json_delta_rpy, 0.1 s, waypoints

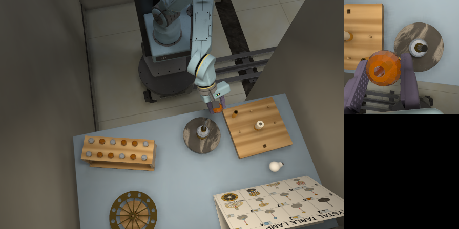R 672 58 1025, 57 15 -81, 26 -97 0, 40. Base. Camera 996 -148 1947, -35 6 -94, 21 98 -2

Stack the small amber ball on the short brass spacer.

{"arm": {"position": {"x": 1.1, "y": -33.5, "z": 9.1}, "rotation": {"roll": 0.0, "pitch": 0.0, "yaw": 0.1}, "grip": 0.41}, "base": {"forward": 0.0, "left": -0.4, "turn_left": 0.0}}
